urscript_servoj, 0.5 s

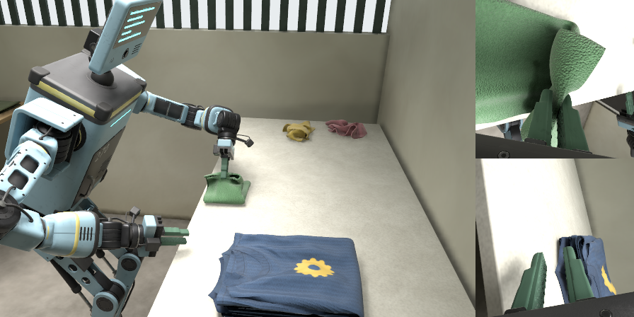R joints 95 85 -114 134 -60 -33 42, 435 -276 852, 85 46 -26, 30 0 95, 20. L joints 84 36 -56 105 86 -74 56, 500 67 880, 1 -62 -78, -1 -78 62, 7. Torso joints 383. Base. Camera 710 -1223 1540, -11 90 -41, 99 13 0
servoj([1.6519, 1.4864, -1.9935, 2.3377, -1.0475, -0.5745, 0.7340]) # right
rq_move(208) # right
servoj([1.4665, 0.6358, -0.9833, 1.8277, 1.4998, -1.2885, 0.9818]) # left
rq_move(238) # left
set_torso([0.383])
set_base([0.000, 0.000, 0.0000])

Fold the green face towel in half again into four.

servoj([1.3170, 0.7249, -0.8876, 1.7988, 1.6433, -1.1720, 0.7589]) # left
rq_move(245) # left
set_base([0.000, 0.000, 0.0001])
